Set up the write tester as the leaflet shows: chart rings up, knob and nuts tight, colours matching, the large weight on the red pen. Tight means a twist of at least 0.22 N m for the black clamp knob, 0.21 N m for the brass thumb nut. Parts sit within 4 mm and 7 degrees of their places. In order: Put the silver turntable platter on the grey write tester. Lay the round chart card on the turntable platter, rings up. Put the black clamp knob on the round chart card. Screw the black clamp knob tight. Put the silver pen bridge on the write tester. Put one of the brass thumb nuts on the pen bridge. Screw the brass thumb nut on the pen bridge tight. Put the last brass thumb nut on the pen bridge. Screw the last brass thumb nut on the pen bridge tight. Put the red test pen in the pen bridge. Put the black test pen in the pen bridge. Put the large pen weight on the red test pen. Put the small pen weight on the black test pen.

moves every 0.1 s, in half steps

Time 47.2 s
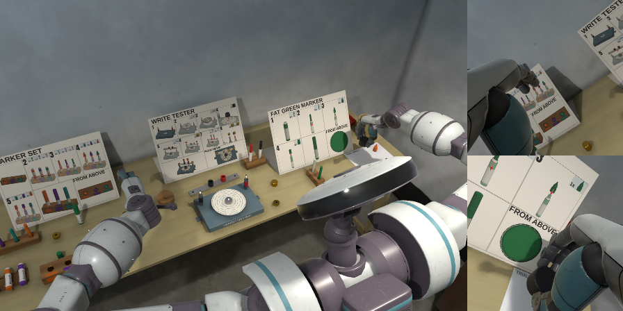C542 R641788595500600504468496595036t522530653i534586655m509586654e706718470 L407767484471589535539544419119t521531641i530353642m506353643e396711335

R421432465512486501500i499495499m500495499
R407454456514484502500t501511498i499494499
R399470454516482501500t501509499
R395484451516482501500t501510498
R395490451518480500500t501509499
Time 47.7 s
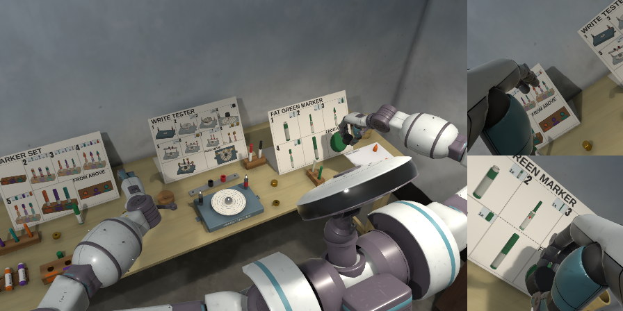C542 R617778584499598518455483588035t522530653i534586655m509585654e708716468 L407767484471589535539544419119t521531641i530353642m506353643e396711335

R395492451519480501500t501508499i499496499m500497499e497498506
R395494451516482501500m499496499
R394490454514482502500
R395498451512482501500t501509498i500495499
R396496453509480500500
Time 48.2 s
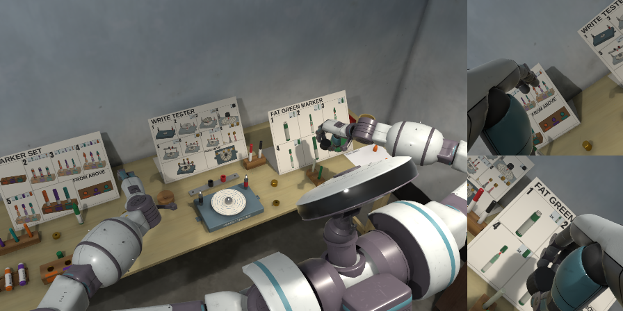C542 R591776572495595531442472576036t522530653i534586655m508585655e705718471 L407767484471589535539544419119t521531641i530353642m506353643e396711335

R394498452508480498500t501508498i500496499m500497499
R394498454506482499500t501509498e467512540
R394500454504482498500t501508499e459508546
R395498455499482498500
R394500454496480497500
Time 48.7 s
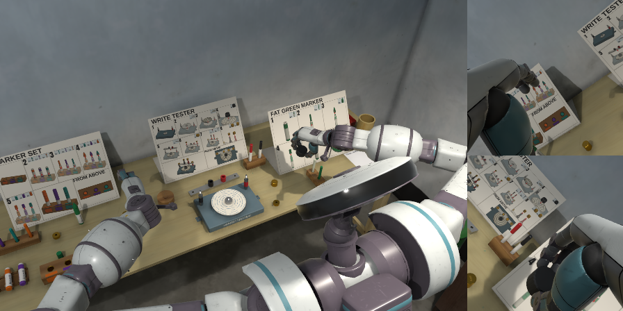C542 R564776560491594533430471565036t522530653i534586655m508585655e696721482 L407767484471589535539544419119t521531641i530353642m506353643e396711335

R394502454496480497500
R395504455494482497500
R394506456491482496500e427510559
R394506456490482494500e421504560
R394506456487480493500e415502558
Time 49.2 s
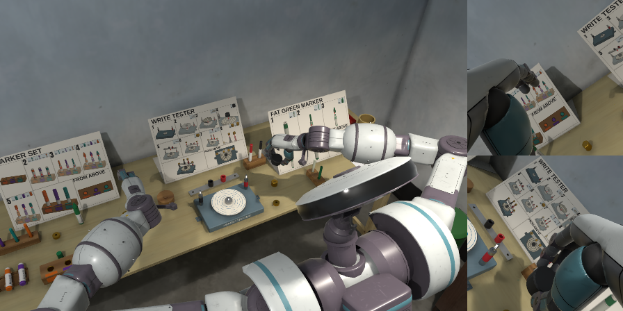C542 R537777548491596525419478554036t522530653i534586655m509585655e679725496 L407767484471589535539544419119t521531641i530353642m506353643e396711335

R394508456485480492500e410504556
R394508456483482493500t500509498i499495499m500496499e402502554
R394508456483482493500t500510498e400502550
R393506459485482492500t500511498i499494499e395502546
R395512458485482492500t501511498m500495499e395504541
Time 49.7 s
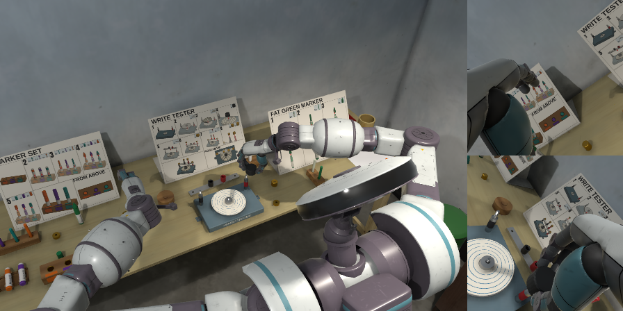C542 R510780536495599510410492542035t521530653i534586655m509585655e654725509 L407767484471589535539544419119t521531641i530353642m506353643e396711335

R400516460486484494500t501508499i499495499m500497499e398506533
R411528463486486494500m500496499e407512526
R431542473489488497500e427518516 L500498500
R454556481492492497500t501508498m500497499
R477558490496496500500t501509498
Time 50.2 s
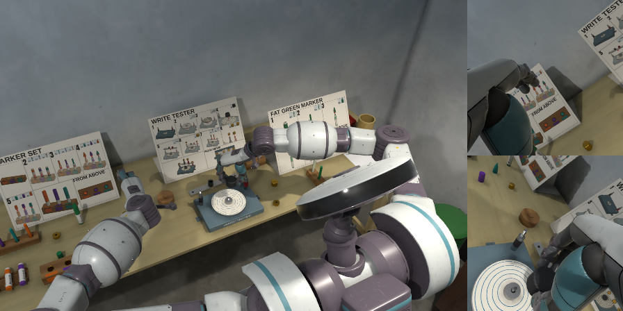C542 R492789528500600499406500533036t522530653i533586655m509585655e633729515 L407766484471589535539544419119t521531641i530353642m506353643e396711335

R489556492t501508498
R497546499500498500500
R497532499m500496499
R500516500
hold
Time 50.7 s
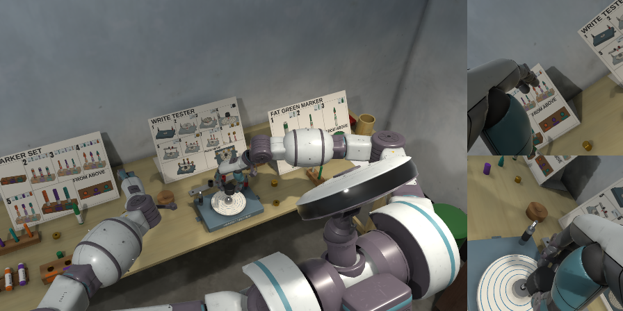C542 R491798528500600499405500532036t522529653i533586655m509585655e631734515 L407767484471589535539544419119t521531641i530353642m506353643e396711335

hold
R500500500
hold
R499504498
R498506496
R499508494
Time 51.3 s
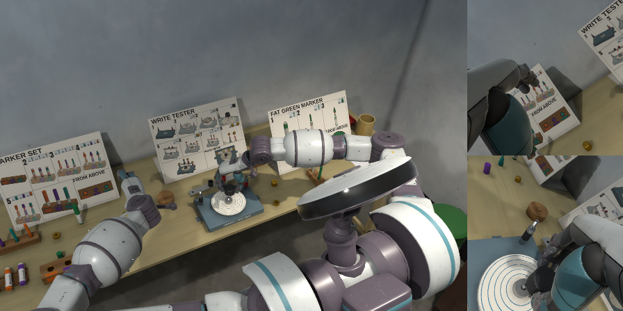C542 R491799528500600499405500532036t522529653i533586655m509585655e631735515 L407767484471589535539544419119t521531641i530353642m506353643e396711335

R498508492
R498510492
R496510493503500501500
R497510495
R499508494
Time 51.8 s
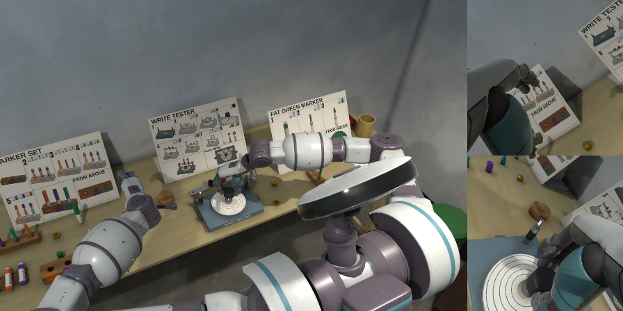C542 R491801526499600500405499532036t522529653i533586655m509585655e630736514 L407766484471589535539544419119t521531641i530353642m506353643e396711335

R499508494
R497508495
R497510495
R498510496e498500501
R501512497
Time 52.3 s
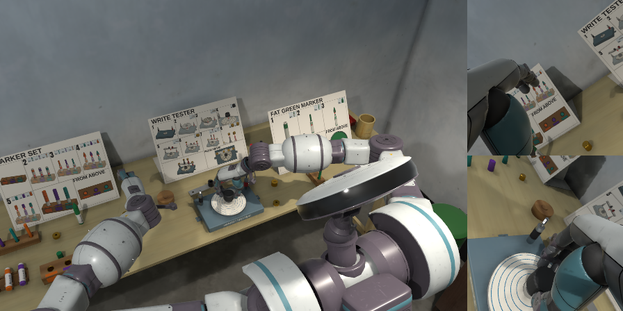C542 R490804524499600500405499532036t522529653i533586655m509585655e630737514 L407767484471589535539544419119t521531641i530353642m506353643e396711335

R500510500
R500512500
R500512500
R500512500
R500512500
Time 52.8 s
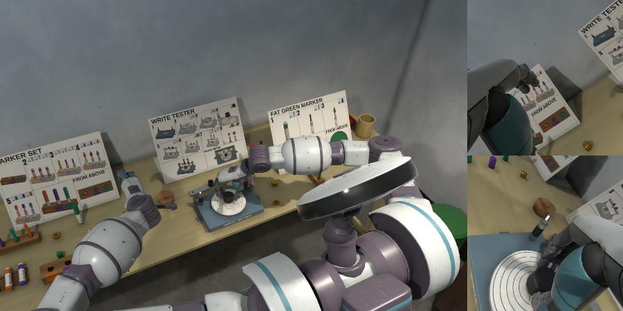C542 R490806524499600500405499532036t522529653i533586655m509585655e630739514 L407766484471589535539544419119t521531641i530353642m506353643e396711335

R500512500
R502512499
R500510500
R500510500t499508499
Rt499509499
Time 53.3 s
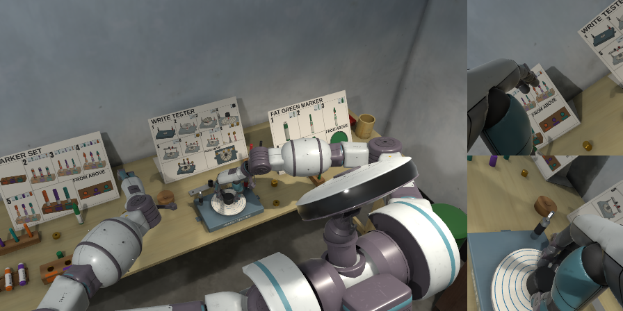C542 R490808524499600500405499532036t522529653i533585655m509584654e630740514 L407766484471589535539544419119t521531641i530353642m506353643e396711335

R500500500t500511498i500495499m500496499
Rt500512498
hold
Rt500511498
Rm500496498
hold
R502502504t500510498
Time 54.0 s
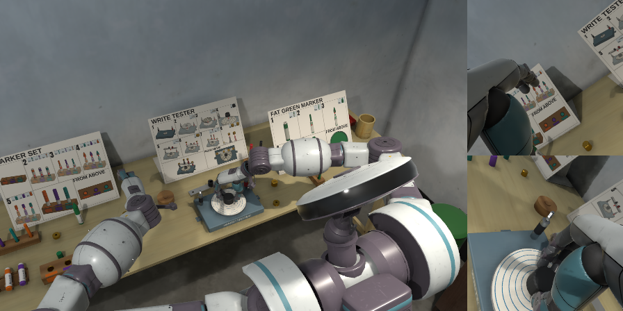C542 R490808524499600500405499532035t522529653i534585655m509585654e630740514 L407766484471589535539544419119t521531641i530353642m506353643e396711335

R517504516t500504500i500498500m500498500
R534506534502502499500t500499500i500501500m500500501
R530506548501502497500m500500501
R507506544t499496500m500502500
R481504524i499495499m500502500
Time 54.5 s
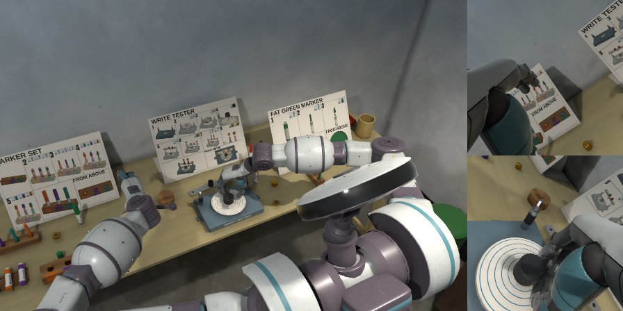C542 R494809532500600500405500533038t522529653i534589655m509585655e632740513 L407766484471589535539544419119t521531641i530353642m506353643e396711335

R464500501t500497500i500501500m500504500
R459498474t500498500i500502500e467500506
R464498453t500499500m500503500e472502503
R473498440e480506501
R479500430t507506500e486512498
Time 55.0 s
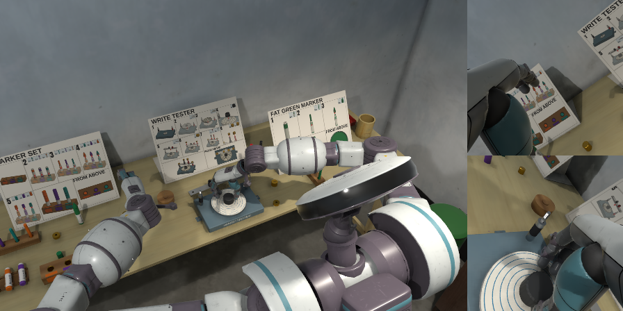C542 R487809526501600500405501532052t514516653i534589655m509589655e625740514 L407766484471589535539544419119t521531641i530353642m506353643e396711335

R490502438t509513500e496510497
R504500453t507513499
R525502478t502504499
R538502500t499499500
R542500528
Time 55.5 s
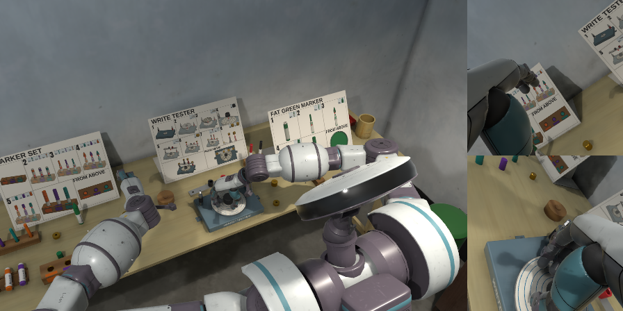C542 R489809516500600501405500533040t524529653i534589655m509589655e628742513 L407767484471589535539544419119t521531641i530353642m506353643e396711335

R536500547t498498500
R529502564m499494499
R525504568m499487497e514486502
R513502563i498494499m499487497e502486504
R499502550i497490499m500496499e487492505
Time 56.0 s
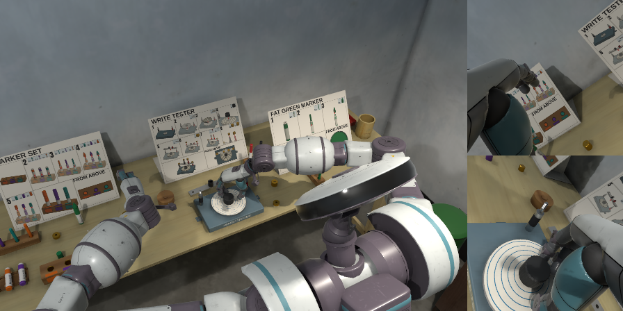C542 R494809529500600500405500532044t522527653i535594655m509588654e633739513 L407767484471589535539544419119t521531641i530353642m506353643e396711335

R476502524i498491499m500501500e473498505
R463502499i499498500m500503501
R458500472i500501500
R467500454
R475500439i501502500
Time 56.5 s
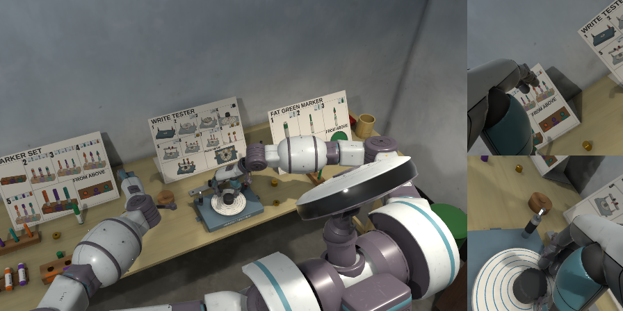C542 R487809529501600500405501532047t515521653i533588654m509589655e626740514 L407767484471589535539544419119t521531641i530353642m506353643e396711335

R479500430t508506500
R488500438t509512500e496506500
R503500453t507512500
R525502478t501504500
R538500500t499499500
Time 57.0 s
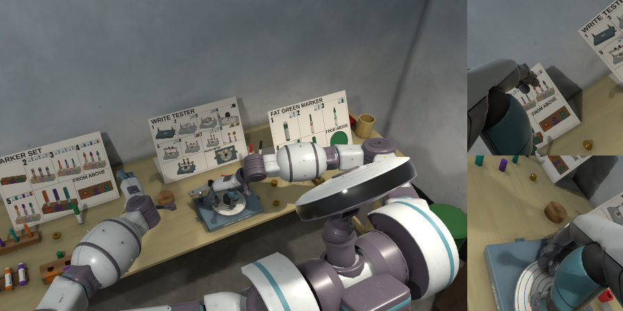C542 R487809515500600501405500532039t524530653i534589654m509589655e626742514 L407767484471589535539544419119t521531641i530353642m506353643e396711335

R543498530
R534498548t498498500
R529502564t499499500
R525504568m499487497e516484501
R515504562i499494500m499488497e502486504
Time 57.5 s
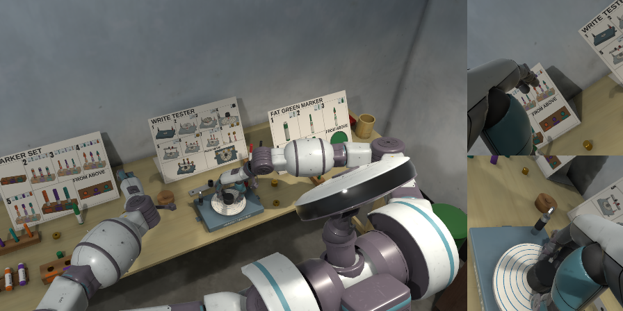C542 R493809526500600500405500532047t522527653i535597655m509591655e633739513 L407767484471589535539544419119t521531641i530353642m506353643e396711335

R499502550i498490499m500496499e487492505
R476502524i498492499m500501500e473500505
R462498500i499497500
R458502472i500501500m500502501
R467502454
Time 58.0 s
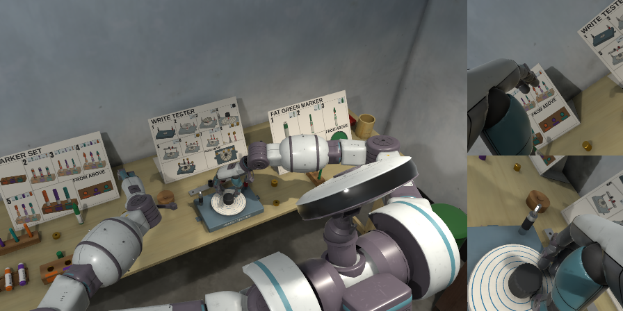C542 R489809531501600500405501532041t520526653i533587655m509589654e627739514 L407767484471589535539544419119t521531641i530353642m506353643e396711335

R476500441
R479500430t508506500
R487500437t510512500e493506499
R503502453t507513500
R525502478t502504500
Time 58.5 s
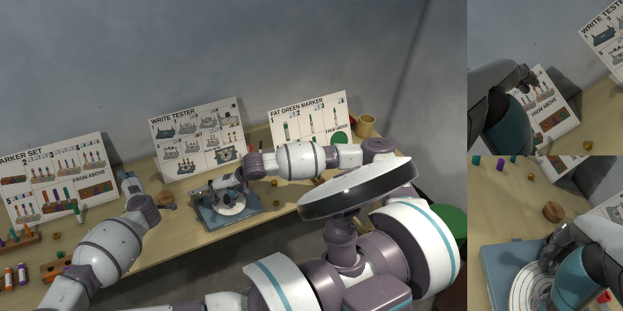C542 R485809517500600501405500532040t523528653i533589654m509589655e625741514 L407766484471589535539544419119t521531641i530353642m506353643e396711335

R538500500t499499500
R542498528t498497500
R536498547t498498500
R529502564
R525504568m498487497e516484501
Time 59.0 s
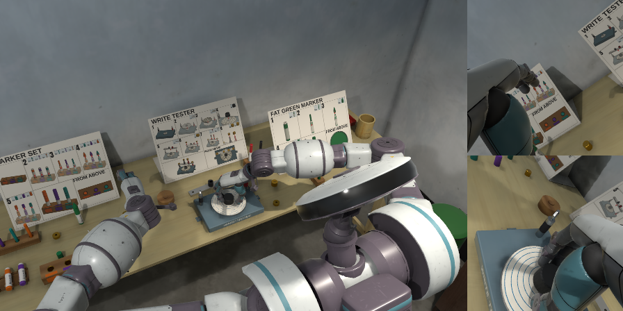C542 R493809523500600500405500531048t522527653i535594655m510598656e632740513 L407767484471589535539544419119t521531641i530353642m506353643e396711335

R515504562m499487497e502486504
R499504550i498490500m500496499e487492505
R476502524i499492499m500501500
R462498500i500497500m500503501
R460500471i500501500
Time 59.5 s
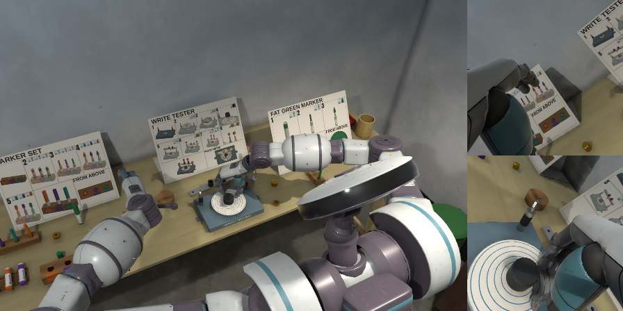C542 R491809532500600500405500532040t522527653i533587654m509588654e629739514 L408766484471589535539544419119t521531641i530353642m506353643e396711335

R467502454
R474500441t501500500i500502500
R477500431t507506500e487508500
R489500436t509512500e496506500
R504502451t507513499e510504497
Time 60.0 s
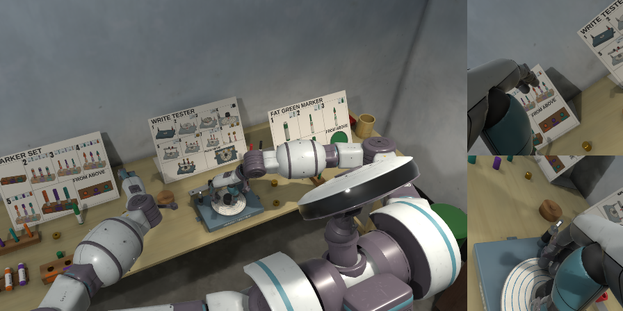C542 R485809519500600500405500532044t521525654i533589654m509589655e624741515 L408766484471589535539544419119t521531641i530353642m506353643e396711335

R525502478t502505499e527502495
R537500501t499499500e536496495
R542500528e537492497
R533500546e530488498
R513502550
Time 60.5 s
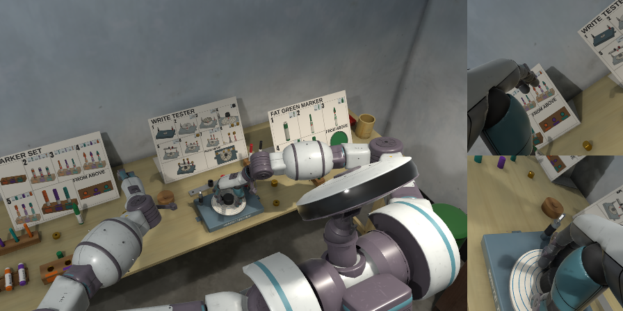C542 R492809520500600500405500532047t522527653i533589654m510600657e631740514 L407766484471589535539544419119t521531641i530353642m506353643e396711335

R490502532m499488497
R485502515m499488497
Ri500498500m500492498
R498500501m500498500
hold
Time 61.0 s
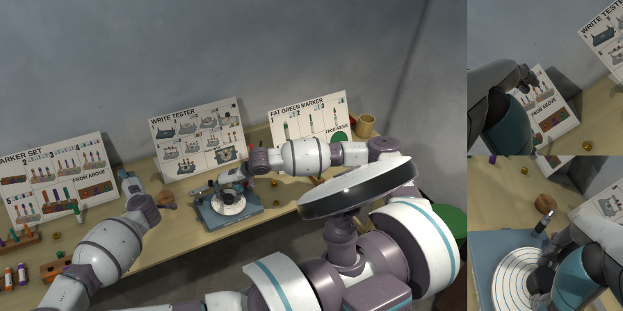C542 R490809524500600500405500532041t522527653i534589655m509587654e629739514 L407766484471589535539544419119t521531641i530353642m506353643e396711335

hold
Rm500501500
R508500507
R527500526m500501500
R533500541m500501500
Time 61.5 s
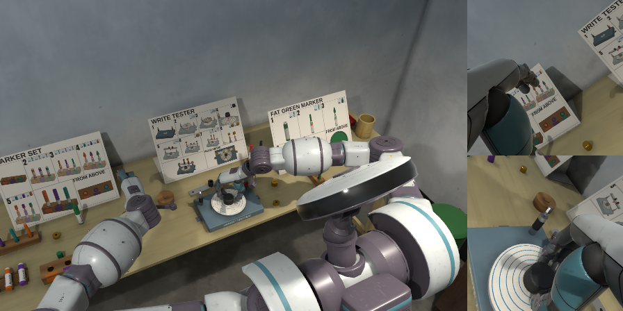C542 R493809527500600500405500532044t522527653i535594655m509588654e631739514 L407767484471589535539544419119t521531641i530353642m506353643e396711335

R518500547
R491500534i499494499
R468500512i499496499e470496507
R460500487i500499500e465498507
R463500463i500501500e471504504
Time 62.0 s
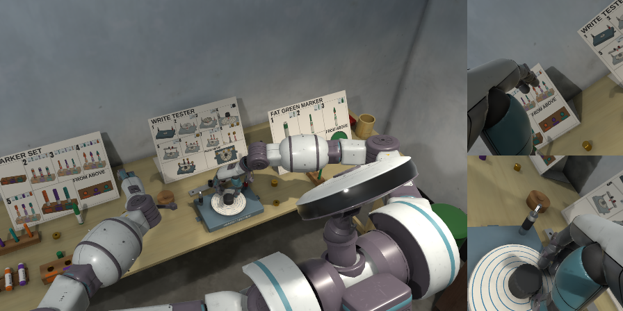C542 R489809531501600500405501532042t521526653i534588654m509589654e627738515 L407767484471589535539544419119t521531641i530353642m506353643e396711335

R471498445e478508500
R476500433e482510500
R483500432t509509500e488510499
R495502444t508513499
R513500464t505510499
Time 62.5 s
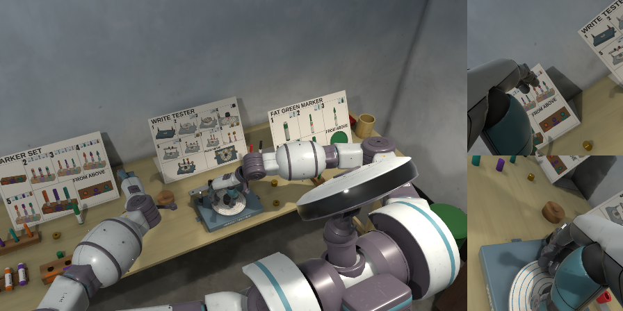C542 R485809517500600501405500532041t523528653i534589654m509589654e624740514 L407766484471589535539544419119t521531641i530353642m506353643e396711335

R533502490t500502500
R541500514t498498500
R538498539
R531500556
R527502569e521482501
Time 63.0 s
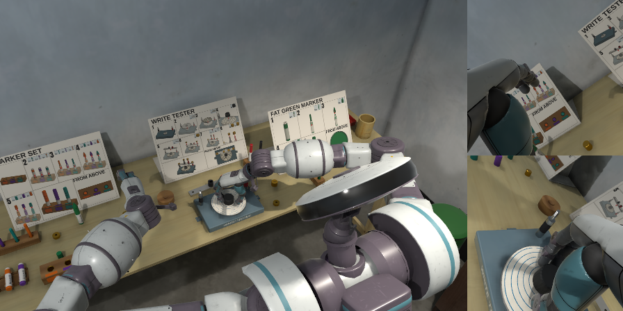C542 R493809523500600500405500531049t522527653i535594655m510598656e632740513 L407767484471589535539544419119t521531641i530353642m506353643e396711335

R519504567m498487498
R507502557i498491499m499491498
R487502536i498490500m500498500
R468500512m500502500
R460500487i501500500
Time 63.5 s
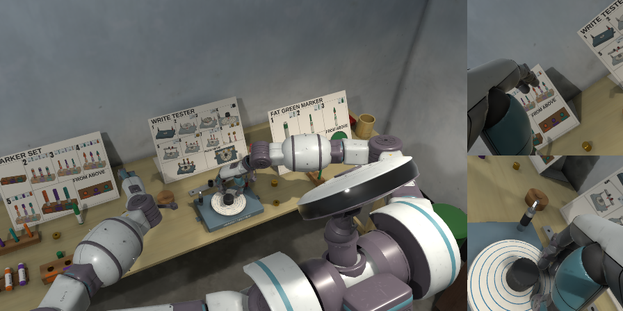C542 R491809532500600500405500532040t522527653i533587655m509588654e629738514 L408766484471589535539544419119t521531641i530353642m506353643e396711335

R462500461i501502500
R469500446e477504503
R476500433e482504500
R484500431t510509501e490508498
R494500442t510513500e503510496
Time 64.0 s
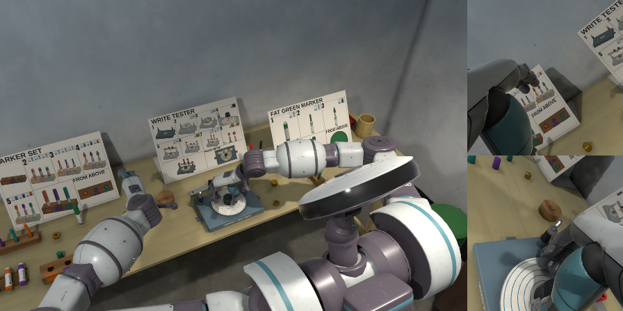C542 R485809519500600500405500532045t521524653i534589655m509589654e624740515 L408766484471589535539544419119t521531641i530353642m506353643e396711335

R515504463t506510500e519506497
R533502490t501502500e532498497
R541500514t498499500
R538498539t497497500
R531500556
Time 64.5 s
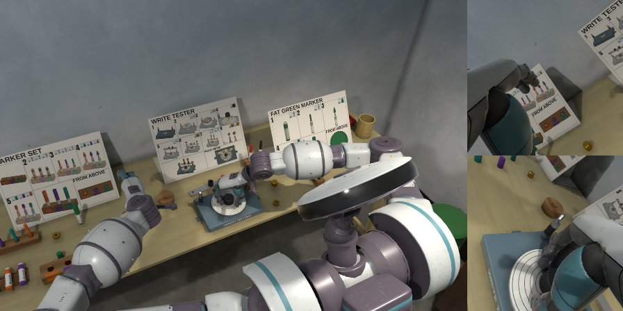C542 R492809520500600501405500532046t522527653i534589655m510600656e630740514 L407766484471589535539544419119t521531641i530353642m506353643e396711335

R527502569m499490499
R518504565m499486498
R506504555i498491499m500490498e495490503
R488504538i498490499m500499500
R469498514m500503500
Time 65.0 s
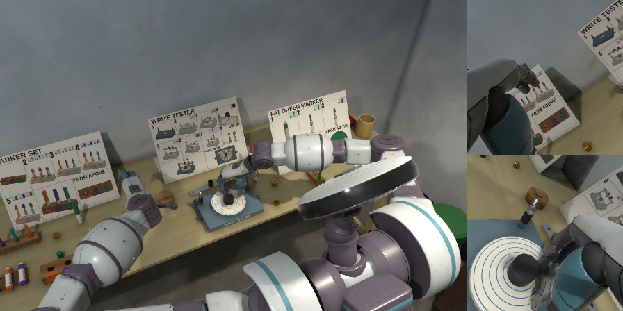C542 R493809533500600500405500532040t522527653i534588655m509586654e631737514 L408766484471589535539544419119t521531641i530353642m506353643e396711335

R460500487i499500500
R462500461i500502500
R469500446
R476500433e485506501
R484500431t510508500
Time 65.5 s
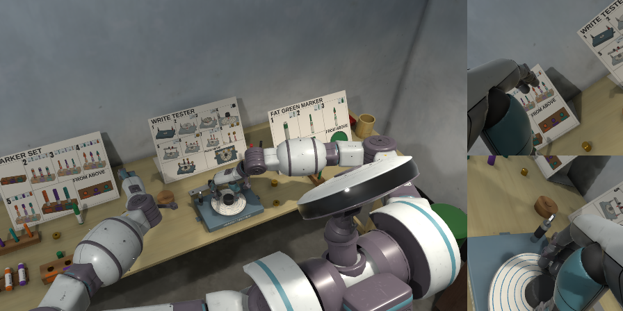C542 R487809523501600500405500532052t512517653i533589655m509589654e625739515 L408766485471589535539544419119t521531641i530353642m506353643e396711335

R494500437t513512500
R511500460t509511499
R530502489t501502500
R541500514t498499500
R541500539t497497500
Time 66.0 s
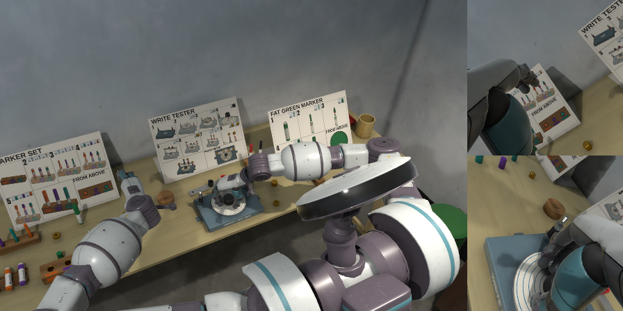C542 R491809517500600500405500532043t523528653i533589655m510594655e629740514 L407766484471589535539544419119t521531641i530353642m506353643e396711335

R531500556t498498500m500498500e527484499
R527502574m498492499e521482501
R520502573m497487498e510486502
R509502570m498487497e496492502
R492502545i497491499m499496499e481498503
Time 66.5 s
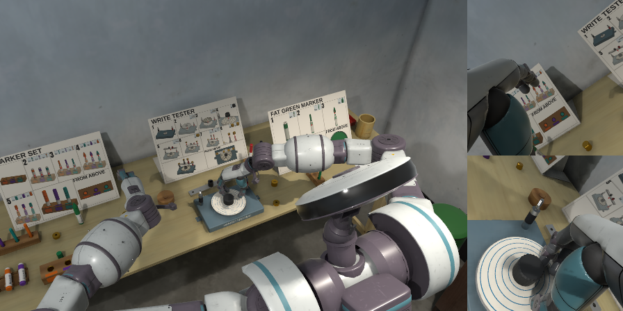C542 R494809532500600500405500532042t522526653i534591655m509586654e632737514 L407766484471589535539544419119t521531641i530353642m506353643e396711335

R471500513m500501500e469502505
R459500486i500499500m501503501e464504505
R459500461e469506505
R468498447
R477500435
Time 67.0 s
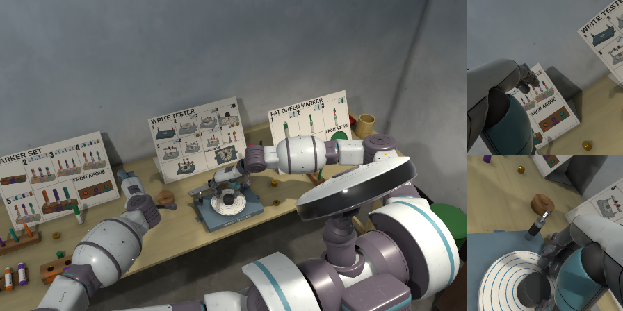C542 R487809527501600501405501532046t506522652i533589655m509589654e625738515 L407767485471589535539544419119t521531641i530353642m506353643e396711335

R485500429t513505501
R496498428t521507502
R508496446t520512501
R527498483t507505500
R540504515t499500500e537490497
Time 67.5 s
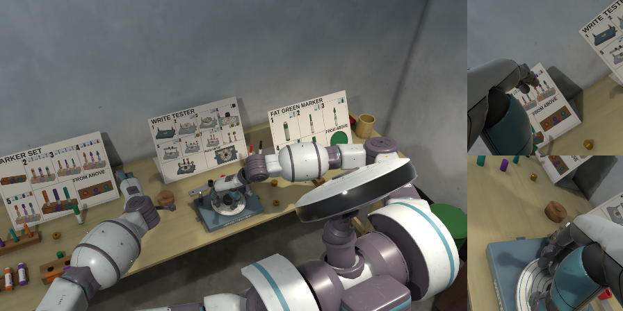C542 R489809515500600501405500532039t525529653i533589655m509589654e627740514 L406766483471589535539544419119t521531641i530353642m506353643e396711335

R540504542t497498500e535484498
R524500551t496498500
R504502550
R486504530t499499500m497488497
R487502514m498490498
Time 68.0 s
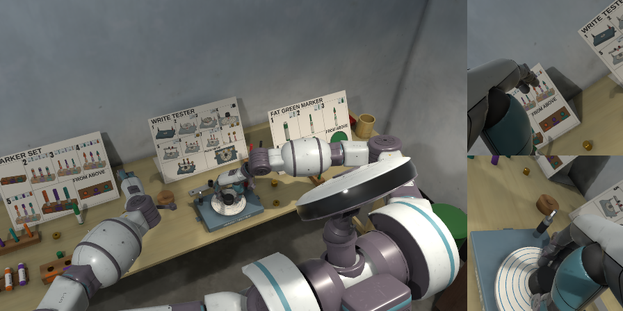C542 R490809524500600500405500532042t522527653i534589655m510589654e630738514 L407767484471589535539544419119t521531641i530353642m506353643e396711335

Rm498494498
Rm499500500
hold
Rm501502501
hold
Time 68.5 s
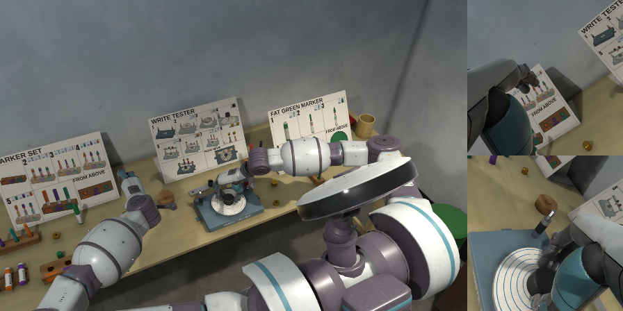C542 R490809524500600500405500532042t521527653i534589655m509589654e629738514 L407766484471589535539544419119t521531641i530353642m506353643e396711335

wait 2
Rt500503500i500497500m500497500
Rt500506500i500495500m500495500
R498500501t500505500i500495500m500495500
Rt500501500i500499500m500499500
Rt501509498i499496499m500496498
Rt502520495i499492498m500491497
Rt502530491i499487496m499487495
R500500500
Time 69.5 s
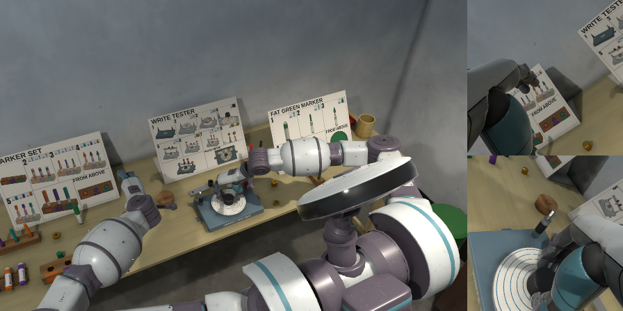C542 R490809524500600500405500532035t522530653i534585654m509586654e629739514 L407766484471589535539544419119t521531641i530353642m506353643e396711335

R500500500500506500500t502529492i498487497m499486496
R500500500500520500500t502528492
R497500499500532500500m500486495
R498500501500538500500
R498500501502540499500e487514498
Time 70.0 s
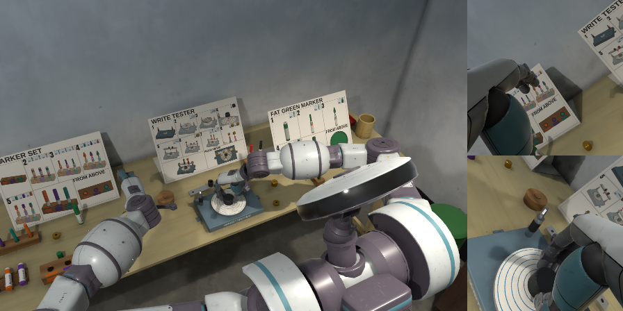C542 R490809524500600500413500549034t517531653i534583654m509586655e628741514 L407766484471589535539544419119t521531641i530353642m506353643e396711335

R499500503503542501500t509528492
R501500502502538499500
R500500500499488498500t513528493
hold
Rt514528492m499485495
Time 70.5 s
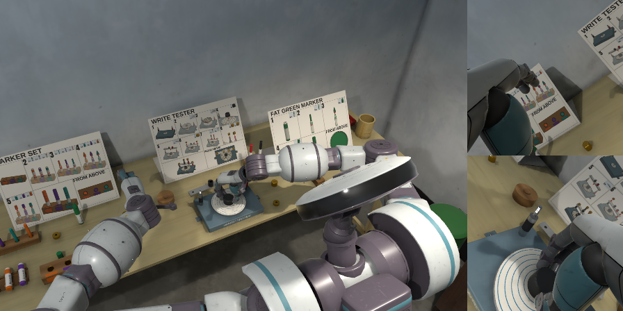C542 R490809524500600500417500556034t517530653i534583654m509586654e627743513 L407766484471589535539544419119t521531641i530353642m506353643e396711335

hold
R500500500500502500500
R500500500500504500500
R500500500500506500500
R499500498500506500500
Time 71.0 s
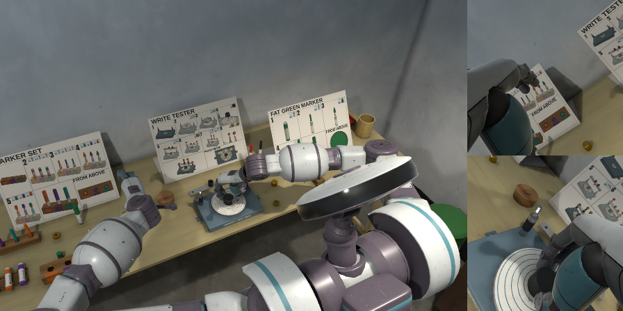C542 R490809524500600500418500557034t518531653i534583654m509586654e627743513 L407766484471589535539544419119t521531641i530353642m506353643e396711335

Rt512529492i498488496
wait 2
Li500501501
Rt513529492 Lt500497503i501504504m501502502
Lt500492506i502513509m502507505
Lt498486508i503514509m503512508
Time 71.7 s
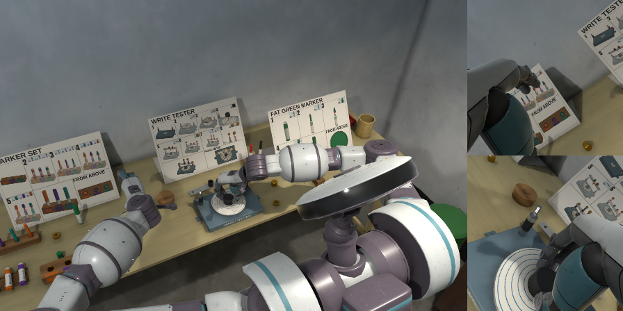C542 R490809524500600500418500558033t518531653i535583654m509586654e627743513 L407766484471589535539544419119t521528644i531357646m507355645e396711335

Rt514529492i497487497m499485495 Lt499485508i503513507m502514509
Lt502489505i502510504m501511506
Lt503495503i501504502
Lt501498501i500501501
Rt514529491
